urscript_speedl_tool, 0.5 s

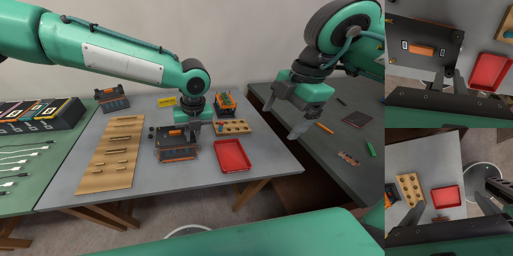R 246 241 275, 0 100 0, 14 -1 -99, 110. L 1 337 295, 0 100 0, 98 0 17, 20. Base. Head -8 45. Camera 456, 0 71 71, 100 0 0

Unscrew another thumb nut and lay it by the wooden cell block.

speedl(in_tool([0.000, 0.000, 0.000, 0.00, 0.00, 0.00]), a=5) # right
rq_move(0) # right
speedl(in_tool([-0.002, 0.001, -0.006, -0.01, 0.00, -1.82]), a=5) # left
rq_move(254) # left
set_base([0.000, 0.000, 0.000])
set_head([0.00, 0.00])
